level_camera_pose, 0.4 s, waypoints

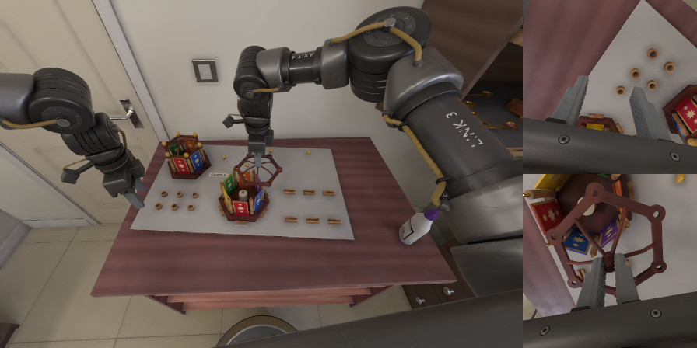R -10 463 464, 0 100 0, 4 0 100, 12. L -334 458 324, 0 100 -1, -33 1 94, 50. Base. Camera 663, 0 75 66, 100 0 0
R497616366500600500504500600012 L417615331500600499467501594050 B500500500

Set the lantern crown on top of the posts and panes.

R484619359500600500504500600000 L416615331500600500467500595050
